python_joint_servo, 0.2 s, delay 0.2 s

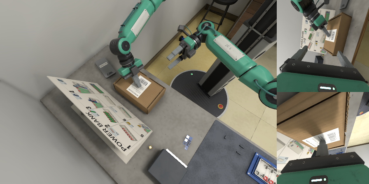R joints 38 20 -50 66 75 -71 -76, 617 -76 90, -9 57 -82, -99 -15 0, 0. L joints 26 8 -90 98 -45 -97 6, 450 -64 176, 94 12 -33, -31 -12 -94, 105. Torso joints 857. Base. Camera 768 222 697, -19 -39 -90, -87 49 -3
right.servo_j([0.662, 0.349, -0.868, 1.150, 1.303, -1.243, -1.319])
right.gripper.move(0.000)
left.servo_j([0.456, 0.132, -1.573, 1.716, -0.784, -1.699, 0.112])
left.gripper.move(0.105)
torso.move(0.857)
base.move(0.000, 0.000, 0.000)

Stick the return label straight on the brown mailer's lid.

right.servo_j([0.607, 0.420, -0.869, 1.289, 1.298, -1.241, -1.262])
left.servo_j([0.450, 0.143, -1.577, 1.765, -0.795, -1.729, 0.088])
left.gripper.move(0.110)
